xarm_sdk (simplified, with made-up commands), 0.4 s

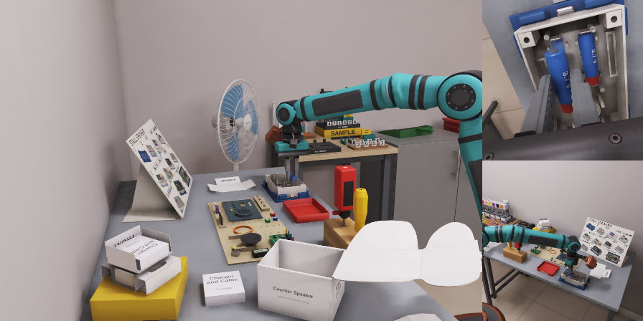R 467 -613 76, 0 0 -100, 100 -7 0, 17. Camera 998 720 515, -24 -94 -26, -96 26 -4
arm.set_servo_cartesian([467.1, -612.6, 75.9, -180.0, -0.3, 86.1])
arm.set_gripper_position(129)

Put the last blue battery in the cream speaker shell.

arm.set_servo_cartesian([465.2, -615.1, 75.7, -180.0, 0.0, 86.1])
arm.set_gripper_position(0)
